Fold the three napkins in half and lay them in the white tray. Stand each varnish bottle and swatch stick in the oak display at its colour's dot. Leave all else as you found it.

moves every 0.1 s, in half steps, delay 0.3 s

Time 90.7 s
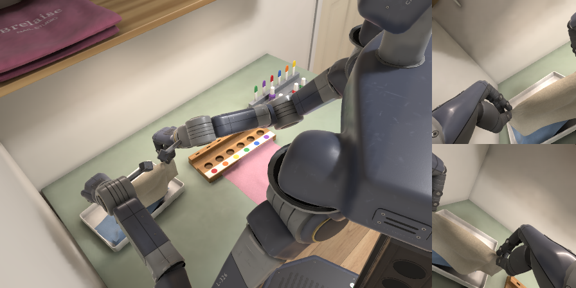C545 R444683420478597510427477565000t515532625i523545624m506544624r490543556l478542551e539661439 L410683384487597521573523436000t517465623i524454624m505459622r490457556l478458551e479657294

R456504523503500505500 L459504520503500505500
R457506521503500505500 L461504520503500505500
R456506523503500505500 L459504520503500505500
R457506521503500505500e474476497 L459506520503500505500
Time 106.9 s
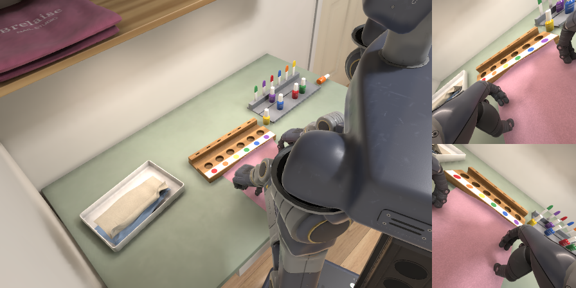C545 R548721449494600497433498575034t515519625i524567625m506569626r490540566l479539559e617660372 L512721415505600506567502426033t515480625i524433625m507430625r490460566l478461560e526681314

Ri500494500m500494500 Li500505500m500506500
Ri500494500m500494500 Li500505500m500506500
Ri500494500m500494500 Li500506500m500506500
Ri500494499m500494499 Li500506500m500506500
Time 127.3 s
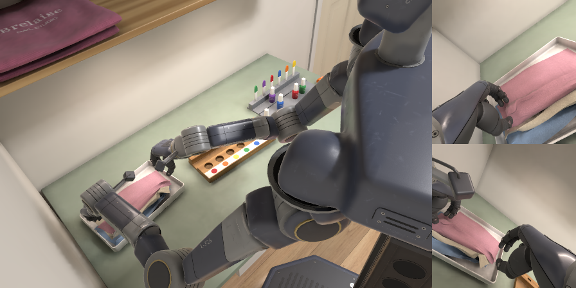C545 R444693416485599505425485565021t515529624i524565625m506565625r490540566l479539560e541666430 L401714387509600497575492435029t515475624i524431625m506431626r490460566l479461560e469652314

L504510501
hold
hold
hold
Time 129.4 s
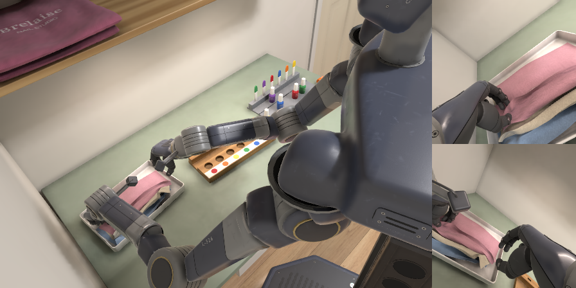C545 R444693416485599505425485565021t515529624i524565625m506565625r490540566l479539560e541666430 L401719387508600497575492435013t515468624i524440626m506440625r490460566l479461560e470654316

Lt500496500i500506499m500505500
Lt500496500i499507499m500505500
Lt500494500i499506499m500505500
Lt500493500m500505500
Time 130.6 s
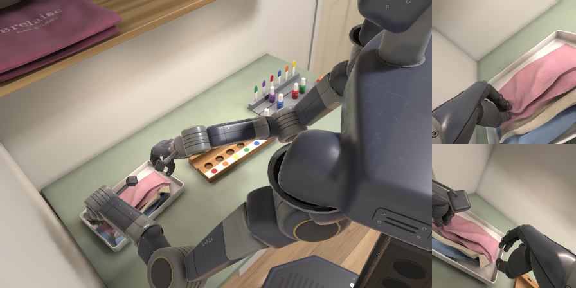C545 R444693416485599505425485565021t515529624i524565625m506565625r490540566l479539560e541666430 L401719387508600497575492435000t515464626i525451625m506451626r490460563l479461556e470653316

Ll500500498
Lr500499498l500499498
L502496498
L502494498r499499498l500499499
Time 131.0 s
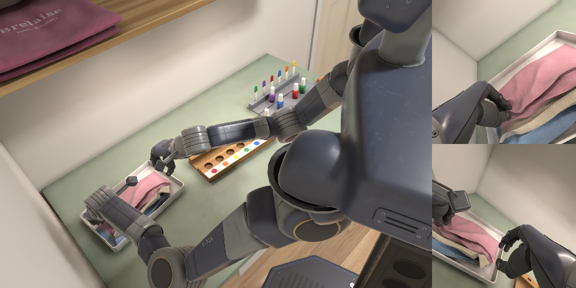C545 R444693416485599505425485565021t515529624i524565625m506565625r490540566l479539560e541666430 L401719387508600497575492435000t515464626i524451625m507452626r490460559l479460553e470653316

L505492497r499499499l500499499
L505488497e493492494
L505484497r500498499l500499499
L505484495
L507486495
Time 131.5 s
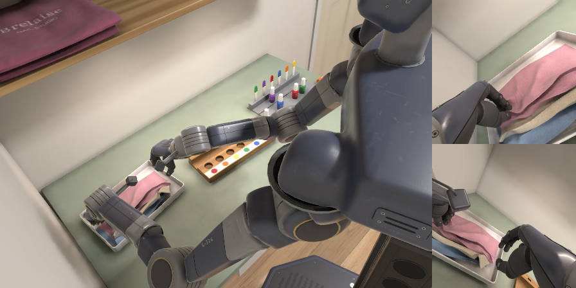C545 R444693416485599505425485565021t515529624i524565625m506565625r490540566l479539560e541666430 L401718387509600497575492435000t515464626i524451625m507452626r490459557l478459552e470654315

L507488497
L504490499
L502494498
L502496498
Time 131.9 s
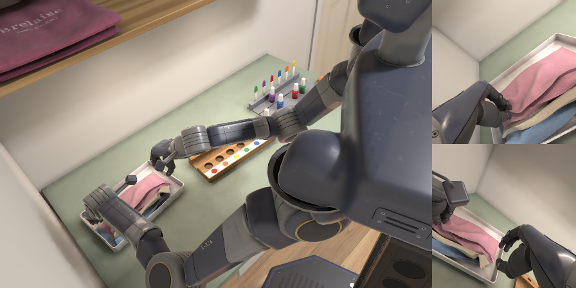C545 R444693416485599505425485565021t515529624i524565625m506565625r490540566l479539560e541666430 L402715386508600497575492435000t515464626i524451625m507452626r490457556l478458551e470653313

hold
hold
hold
L504498499
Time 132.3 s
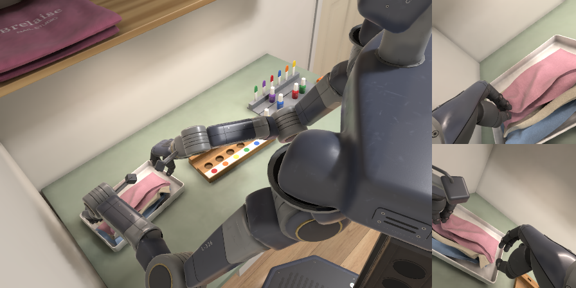C545 R444693416485599505425485565021t515529624i524565625m506565625r490540566l479539560e541666430 L402714386508600497575492435000t515464626i524451625m507452626r490457556l478458551e470653312

L505498497502500502500
L505500495503500505500
L506500493505500505500
L506500493505500505500
L506500493505500505500
L505500495503500505500
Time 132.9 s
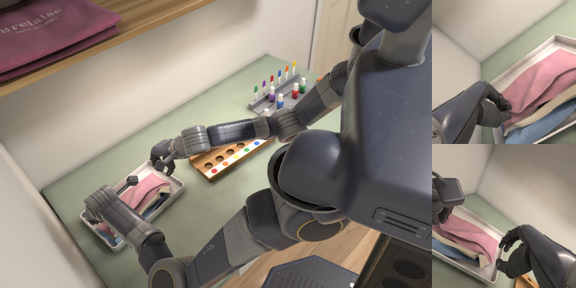C545 R444693416485599505425485565021t515529624i524565625m506565625r490540566l479539560e541666430 L402714385507600498575494435000t515464626i524451625m507452626r490457556l478458551e471654311

L503498497503500505500
L504500499
hold
hold
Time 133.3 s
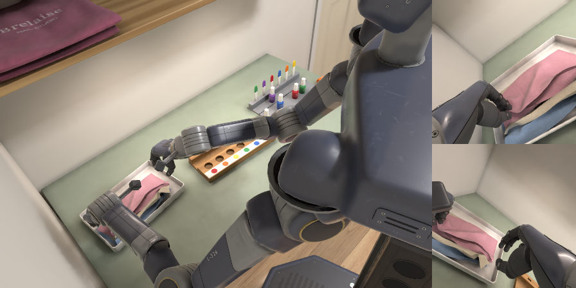C545 R444693416485599505425485565021t515529624i524565625m506565625r490540566l479539560e541666430 L403715384503600502576499435000t515464626i524451625m507452626r490457556l478458551e474656308

hold
Lt505463482i494516492m498515490r500500501l500500501
Lt502479491i498504497m499503495r500502503l501502502
Lt501499497i500490500m500489499r500501505l501503504
Lt500508499i501486500m500485500r500501505l501502507
Lt500510500i500485500m500485501r500501504l500501506
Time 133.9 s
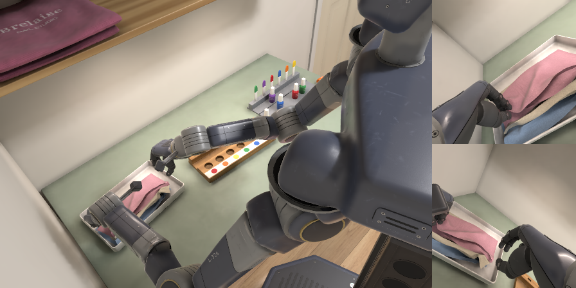C545 R444693416485599505425485565021t515529624i524565625m506565625r490540566l479539560e541666430 L403715383502600503576500434000t515464626i525451625m506451625r490457557l478458551e475657307

Li499492500m500492501r500500502l500500504
Lt500503500m500498500r500500502
Li499501500m500501500r500500502
Lr500500502
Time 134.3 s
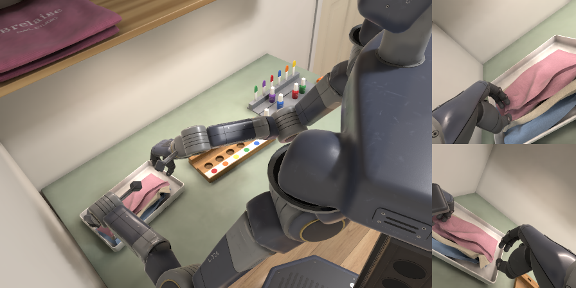C545 R444693416485599505425485565021t515529624i524565625m506565625r490540566l479539560e541666430 L403715383502600503576500435020t515470624i525435625m506435625r490459563l479461558e475657307

Lm500501500r500500502
Lr500501501
Lr500501501
hold
L502494500
L504490499
L504484499
L506480499
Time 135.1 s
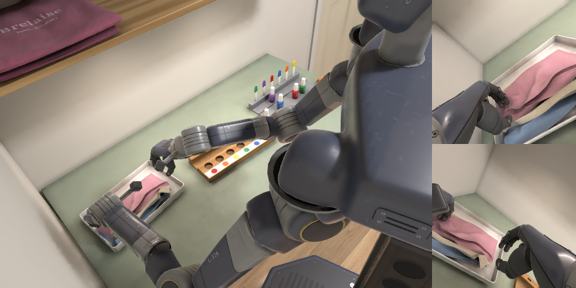C545 R444693416485599505425485565021t515529624i524565625m506565625r490540566l479539560e541666430 L403715383502600503576500435022t515472624i523435625m506435625r490460566l479461559e475657307

L506474499
L511470498
L515468495502500502500
L520468494505500503500
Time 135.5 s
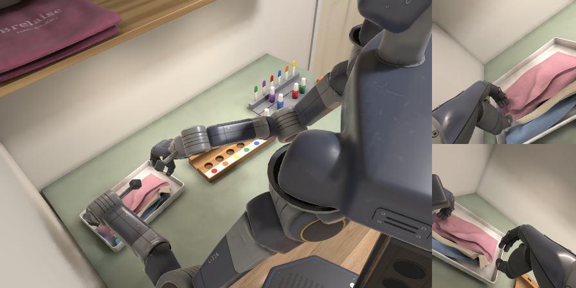C545 R444693416485599505425485565021t515529624i524565625m506565625r490540566l479539560e541666430 L403712383502600503576500435021t515472624i523435625m506435625r490460566l479461559e475657307

L522470492505500503500
L522472490505500503500
L525474489505500503500e515508477
L523474489505500505500
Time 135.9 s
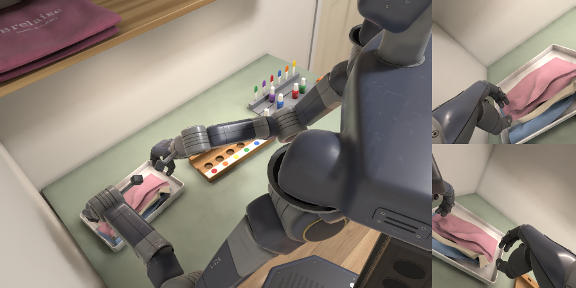C545 R444693416485599505425485565021t515529624i524565625m506565625r490540566l479539560e541666430 L405706383501600504576502435021t515472624i523435625m506435625r490460566l479461559e477658303

L522474490505500503500
L524474491505500503500
L522474490505500503500
L520478492503500503500
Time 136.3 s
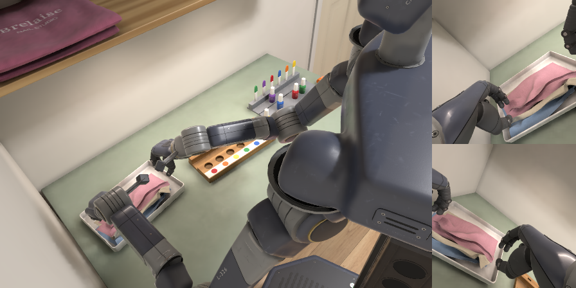C545 R444693416485599505425485565021t515529624i524565625m506565625r490540566l479539560e541666430 L410700380497600509575508435021t515472624i523435625m506435625r490460566l479461559e481660298

L516482493503500503500
L513488497
L508492500
L504496499
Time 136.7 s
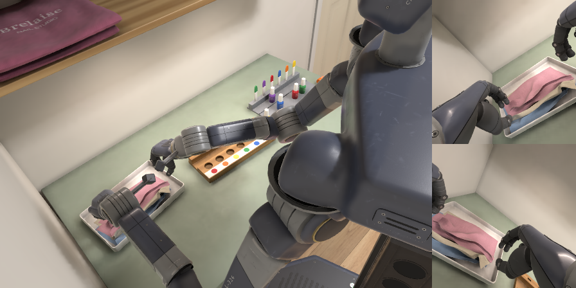C545 R444693416485599505425485565021t515529624i524565625m506565625r490540566l479539560e541666430 L415695378495599513575513435021t515472624i523435625m506435625r490460566l479461559e486663295

hold
hold
hold
B499495497
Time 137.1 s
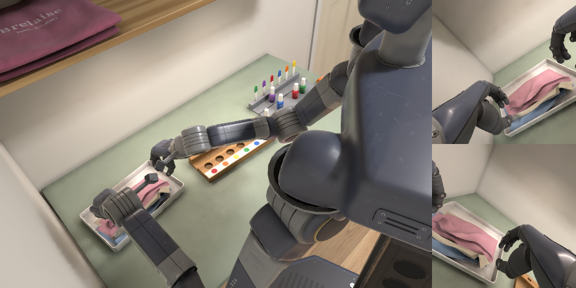C545 R444693416485599505425485565021t515529624i524565625m506565625r490540566l479539560e541666430 L416693378494599514575514436021t515472624i523435625m506435625r490460566l479461559e487663294

B498485491
R505498503 B497475485
B496465480
R507498506498500500500 B494456475
B493449470
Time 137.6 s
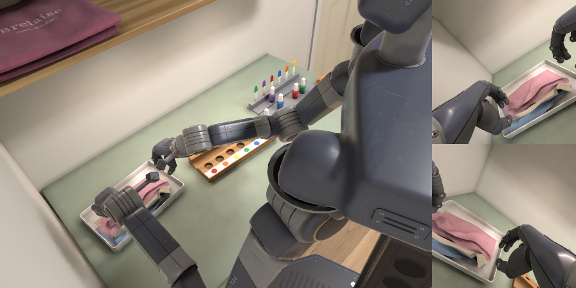C545 R446693419485599505426485566021t515529624i524565625m506565625r490540566l479539560e544666432 L417693381495599515575514435021t515472624i523435625m506435625r490460566l479461559e488663298

B492444466
B491439464
B490436462
R504498501 B490435461
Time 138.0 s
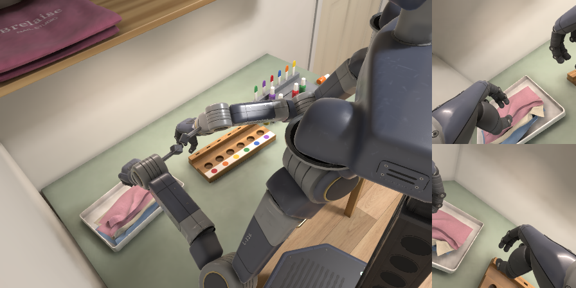C545 R463693444486599505431486571021t515529624i524565625m506565625r490540566l479539560e562666449 L432693408496599514569513429021t515472624i523435625m506435625r490460566l479461559e496663319

B491435461
B491437463
B491440465
B492445468
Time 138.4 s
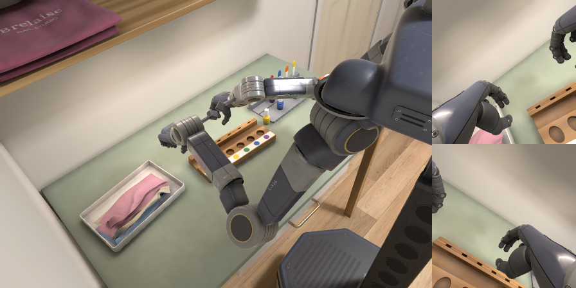C545 R489693473486599507439486578021t515529624i524565625m506565625r490540566l479539560e591666471 L454693440497599515562513423021t515472624i523435625m506435625r490460566l479461559e510663349

B493452472
B495460476
B496469481
B497479487
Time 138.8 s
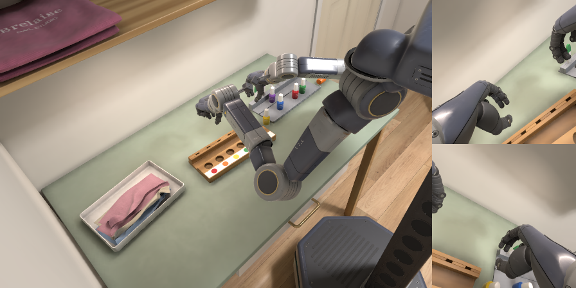C545 R524693506487599508449486585021t515529624i524565625m506565625r490540566l479539560e621666489 L486693478499599515552513415021t515472624i523435625m506435625r490460566l479461559e528663376

B499489493
hold
hold
hold
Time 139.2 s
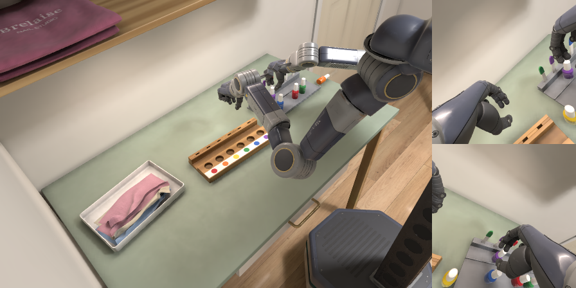C545 R542693519487599509454486588021t515529624i524565625m506565625r490540566l479539560e638666497 L502693493499599515547513413021t515472624i523435625m506435625r490460566l479461559e538663390

hold
hold
R513496505498498502500t500494500i500505500m500505500 L505496495
R523496509498496502500t500493500i500506500m500506500 L504496489500502500500
